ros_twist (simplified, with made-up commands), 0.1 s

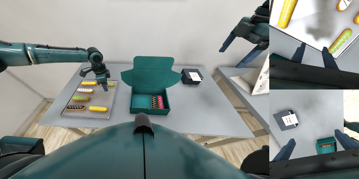R 479 -371 324, 1 0 -100, -100 0 -1, 110. L 474 214 97, -1 -1 -100, 95 30 -1, 46. Base. Head 4 50. Camera 106 5 521, 64 4 -77, 7 -100 0

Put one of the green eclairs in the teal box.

right_twist: {linear: {x: 0.000, y: 0.000, z: 0.000}, angular: {x: 0.00, y: 0.00, z: 0.00}}
right_gripper: {position: 0.110}
left_twist: {linear: {x: 0.218, y: 0.088, z: -0.044}, angular: {x: 0.00, y: -0.02, z: -0.86}}
left_gripper: {position: 0.046}
cmd_vel: {linear: {x: 0.000, y: 0.000}, angular: {z: 0.00}}
head: {pan: 0.00, tilt: 0.00}
